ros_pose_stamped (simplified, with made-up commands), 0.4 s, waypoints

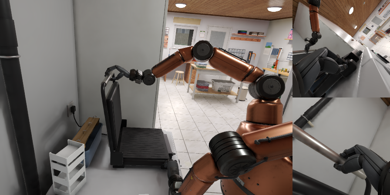R 764 -318 416, 83 19 -52, 55 -15 82, 10, tips 13 27 104, 18 50 106, 4 49 105, -10 53 102. L 421 -122 39, 8 -80 -59, -7 59 -81, 0, tips 12 -33 104, 19 -40 105, 3 -40 105, -10 -38 102. Camera 603 560 630, -5 -94 -33, -100 2 8
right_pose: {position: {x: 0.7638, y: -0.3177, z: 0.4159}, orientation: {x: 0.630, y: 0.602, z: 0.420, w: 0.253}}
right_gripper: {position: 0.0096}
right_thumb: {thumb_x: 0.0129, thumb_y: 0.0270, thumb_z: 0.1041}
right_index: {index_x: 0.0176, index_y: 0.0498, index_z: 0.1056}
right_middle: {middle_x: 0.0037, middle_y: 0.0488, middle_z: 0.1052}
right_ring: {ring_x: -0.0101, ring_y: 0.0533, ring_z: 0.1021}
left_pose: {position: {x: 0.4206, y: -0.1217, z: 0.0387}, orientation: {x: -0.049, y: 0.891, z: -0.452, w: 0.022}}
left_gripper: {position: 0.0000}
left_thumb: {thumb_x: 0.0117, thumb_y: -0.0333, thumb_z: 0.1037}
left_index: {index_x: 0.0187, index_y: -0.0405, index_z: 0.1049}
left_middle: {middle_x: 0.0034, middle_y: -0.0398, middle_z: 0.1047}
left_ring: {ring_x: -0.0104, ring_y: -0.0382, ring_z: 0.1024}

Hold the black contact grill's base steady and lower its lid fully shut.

right_pose: {position: {x: 0.6907, y: -0.3205, z: 0.4200}, orientation: {x: 0.641, y: 0.607, z: 0.405, w: 0.236}}
right_gripper: {position: 0.0000}
right_thumb: {thumb_x: 0.0139, thumb_y: 0.0347, thumb_z: 0.1020}
right_index: {index_x: 0.0172, index_y: 0.0428, index_z: 0.1033}
right_middle: {middle_x: 0.0038, middle_y: 0.0461, middle_z: 0.1041}
right_ring: {ring_x: -0.0099, ring_y: 0.0519, ring_z: 0.1016}
left_pose: {position: {x: 0.4206, y: -0.1239, z: 0.0343}, orientation: {x: -0.049, y: 0.893, z: -0.448, w: 0.024}}
left_thumb: {thumb_x: 0.0119, thumb_y: -0.0372, thumb_z: 0.1024}
left_index: {index_x: 0.0184, index_y: -0.0392, index_z: 0.1038}
left_middle: {middle_x: 0.0035, middle_y: -0.0386, middle_z: 0.1041}
left_ring: {ring_x: -0.0104, ring_y: -0.0386, ring_z: 0.1023}
